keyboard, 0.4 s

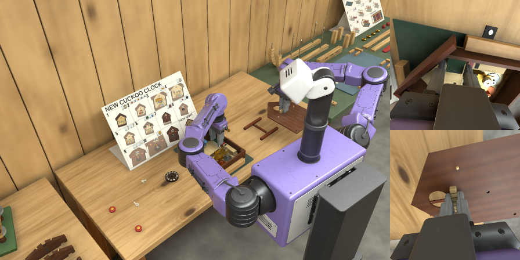R 359 1057 1392, 0 100 0, 66 0 -75, 11. L 44 1133 1276, 0 100 0, 66 0 -75, 37. Base. Camera 2031, -3 64 77, 100 5 0

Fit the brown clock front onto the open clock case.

R> a30 s19 x11 L> a6 r41 s8 x1
